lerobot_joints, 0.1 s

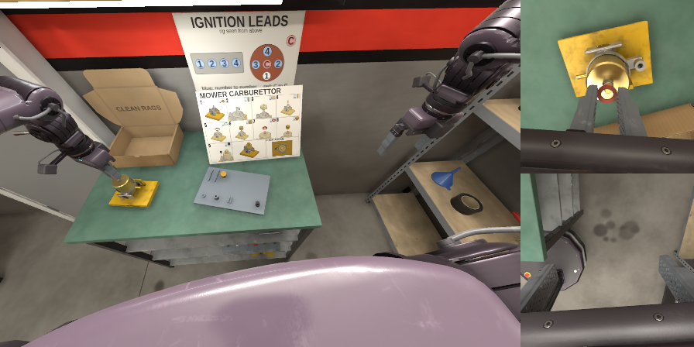R joints -2 127 -6 106 -70 33 111, 390 -473 267, 0 0 -100, 0 -100 0, 110. L joints 110 52 -125 72 -75 17 79, 548 418 144, 0 0 -100, 50 87 0, 20. Torso joints 791. Base. Camera 126 -13 631, 56 -11 -82, -18 -98 0
{"right_j1.pos": -1.8, "right_j2.pos": 127.1, "right_j3.pos": -6.3, "right_j4.pos": 106.4, "right_j5.pos": -70.1, "right_j6.pos": 33.1, "right_j7.pos": 110.8, "right_grip.pos": 100, "left_j1.pos": 109.8, "left_j2.pos": 51.7, "left_j3.pos": -124.6, "left_j4.pos": 72.3, "left_j5.pos": -75.2, "left_j6.pos": 17.1, "left_j7.pos": 79.3, "left_grip.pos": 19, "t1.pos": 791.3, "forward.pos": 0.0, "left.pos": 0.0, "turn_left.pos": 0.0}

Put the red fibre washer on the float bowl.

{"right_j1.pos": -1.8, "right_j2.pos": 127.1, "right_j3.pos": -6.3, "right_j4.pos": 106.4, "right_j5.pos": -70.1, "right_j6.pos": 33.1, "right_j7.pos": 110.9, "right_grip.pos": 100, "left_j1.pos": 109.7, "left_j2.pos": 51.7, "left_j3.pos": -124.7, "left_j4.pos": 72.0, "left_j5.pos": -75.3, "left_j6.pos": 17.1, "left_j7.pos": 78.9, "left_grip.pos": 0, "t1.pos": 791.3, "forward.pos": 0.0, "left.pos": 0.1, "turn_left.pos": 0.0}
